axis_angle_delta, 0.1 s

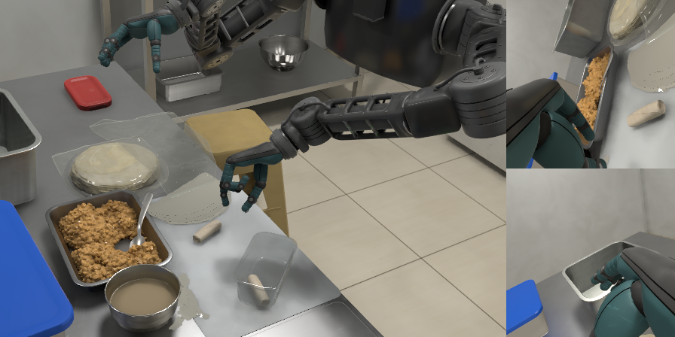R 545 -259 316, 66 39 -64, 54 -84 5, 96, tips 15 -12 123, 21 106 124, 4 106 125, -13 107 122. L 513 43 112, 48 19 -85, -56 82 -13, 13, tips 15 -27 124, 15 -67 125, 7 -44 74, -10 -40 66. Camera 1280 856 918, -59 -60 -54, -73 68 5

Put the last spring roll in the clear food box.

right position: 0.0 0.0 0.0; rotation: 0.27 0.10 0.96 0.1
left position: -1.5 -3.5 -0.7; rotation: 0.34 0.16 -0.93 9.7; gripper: 1.3; thumb: 0.0 0.0 0.0; index: 0.1 0.1 0.0; middle: 0.0 0.0 0.0; ring: 0.0 0.0 0.0
